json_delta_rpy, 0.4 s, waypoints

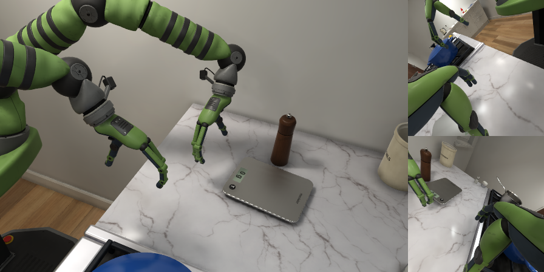R 600 110 178, 0 0 -100, 100 0 0, 118, tips 15 -28 141, 23 110 144, 6 110 144. L 691 372 83, 14 -1 -99, 17 98 1, 118, tips 15 28 141, 23 -110 144, 6 -110 144. Camera 958 -366 762, -29 72 -64, 92 39 3

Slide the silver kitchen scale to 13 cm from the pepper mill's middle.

{"right": {"position": {"x": 0.3, "y": 0.1, "z": -0.1}, "rotation": {"roll": 0.1, "pitch": -0.1, "yaw": 0.0}}, "left": {"position": {"x": -9.5, "y": 1.0, "z": 21.7}, "rotation": {"roll": 0.0, "pitch": 0.4, "yaw": -0.1}, "thumb": {"thumb_x": 0.1, "thumb_y": 0.2, "thumb_z": -0.1}, "index": {"index_x": -0.1, "index_y": -0.6, "index_z": -0.1}, "middle": {"middle_x": -0.1, "middle_y": -0.2, "middle_z": 0.0}}}
